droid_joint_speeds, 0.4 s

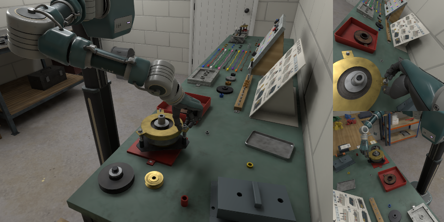R joints 77 70 -99 93 116 -44 -57, 506 -275 122, -1 0 -100, 45 89 -1, 21, tips 15 29 124, 23 65 125, 6 65 125, -10 40 66, -22 39 59. Torso joints 827. Base. Camera 713 -848 534, -37 78 -51, 91 42 -2

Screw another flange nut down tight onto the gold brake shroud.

[-0.02, -0.61, 0.17, -0.83, 0.18, -1.46, -1.85, 0.78, 0.000, 0.000, 0.000, 0.000, 0.000, 0.000, 0.000, 0.000, 0.000, 0.000, 0.000, 0.000, 0.000, 0.000, 0.000, 0.001, 0.000, 0.000, 0.000]
